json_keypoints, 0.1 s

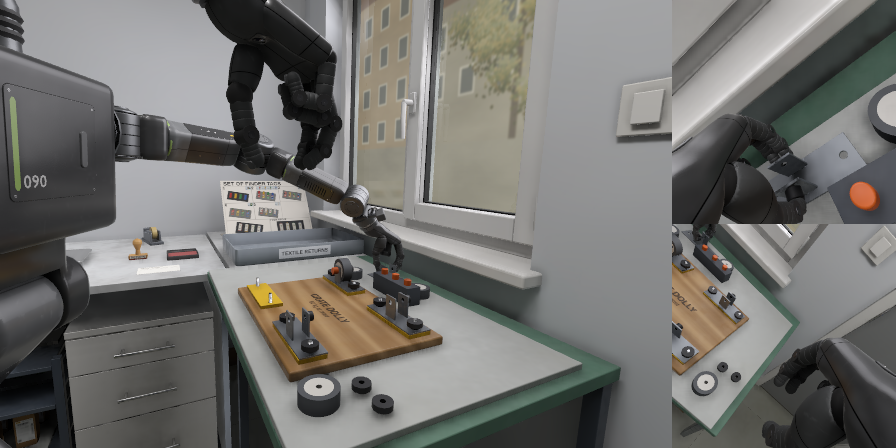R 416 -157 347, 0 0 -100, 82 58 0, 37, tips 15 21 124, 24 72 125, 6 73 125, -10 40 66, -22 39 59. L 624 499 52, 0 0 -100, -90 -44 0, 39, tips 15 -20 124, 23 -74 125, 6 -74 125, -10 -40 62, -21 -40 56. Base. Camera 467 -503 335, 1 99 -15, 100 0 2
{"right": {"points": [416.4, -157.0, 466.9, 393.3, -173.7, 346.9, 439.7, -140.8, 346.9], "thumb": [14.8, 20.9, 124.4], "index": [23.5, 72.4, 125.5], "middle": [6.0, 72.9, 124.9], "ring": [-9.6, 40.2, 65.7], "little": [-21.6, 39.3, 59.0]}, "left": {"points": [624.2, 498.6, 172.5, 597.4, 485.8, 52.6, 650.2, 511.4, 52.4], "thumb": [15.3, -20.4, 124.3], "index": [23.3, -74.1, 125.4], "middle": [6.3, -74.2, 125.2], "ring": [-9.6, -40.1, 61.8], "little": [-20.9, -40.2, 55.5]}, "base": [0.0, 0.0, 0.000]}

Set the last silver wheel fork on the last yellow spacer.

{"right": {"points": [416.3, -157.1, 466.8, 393.4, -173.7, 346.8, 439.6, -140.8, 346.9], "thumb": [14.4, 20.9, 124.2], "index": [23.7, 72.0, 125.7], "middle": [6.1, 72.2, 125.0], "little": [-21.3, 39.3, 58.7]}, "left": {"points": [624.5, 498.5, 173.8, 604.5, 488.9, 53.8, 643.9, 508.0, 53.7], "thumb": [17.0, -41.7, 119.2], "index": [22.3, -62.2, 123.5], "middle": [6.2, -63.4, 122.3], "ring": [-9.6, -40.1, 58.8], "little": [-20.3, -40.6, 54.3]}, "base": [0.1, 0.1, 0.000]}
